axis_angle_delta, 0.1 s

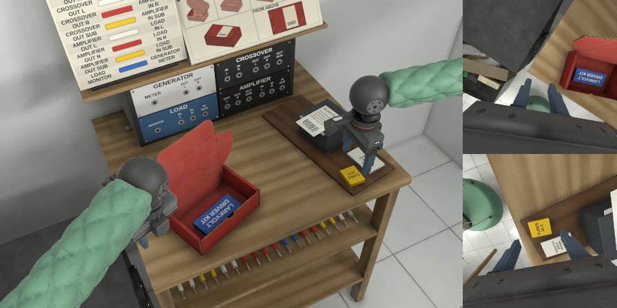R 597 -389 89, 0 0 -100, 93 -37 0, 79. L 739 148 171, 17 0 -99, 3 -100 0, 34. Base. Camera 211 362 968, 52 -45 -73, -69 -72 -6

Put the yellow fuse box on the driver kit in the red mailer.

right position: 0.0 0.1 -1.3
left position: 0.0 0.0 0.0; rotation: 0.81 -0.59 -0.05 0.1
base: 0.0 0.0 0.0
